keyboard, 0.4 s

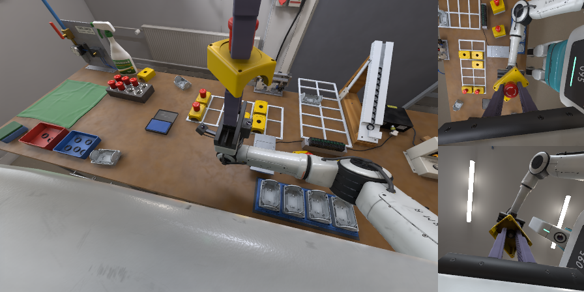R 28 117 222, 0 -100 0, -27 0 -96, 25. L 29 85 222, 0 100 -1, -6 -1 -100, 35. Base. Head 13 57. Camera 547, 0 84 54, 100 0 0

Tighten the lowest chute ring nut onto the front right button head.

R> q47 x10 L> e47 x10
